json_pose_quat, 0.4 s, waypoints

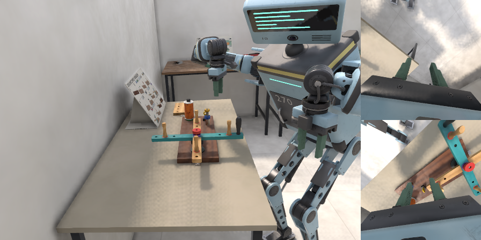R 351 -229 240, 0 1 -100, 82 57 0, 44. L 414 332 211, 0 0 -100, 0 100 0, 48. Base. Camera 1037 789 617, -39 -84 -38, -89 45 -7
{"right": {"position": [0.351, -0.229, 0.240], "rotation": [0.005, -0.463, -0.886, -0.005], "gripper": 0.044}, "left": {"position": [0.414, 0.332, 0.211], "rotation": [0.000, 0.002, 1.000, 0.002], "gripper": 0.048}, "base": [0.000, 0.000, 0.000]}

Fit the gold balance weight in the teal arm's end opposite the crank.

{"right": {"position": [0.334, -0.372, 0.216], "rotation": [0.006, -0.499, -0.867, -0.002]}, "left": {"rotation": [0.000, 0.002, 1.000, 0.003]}}
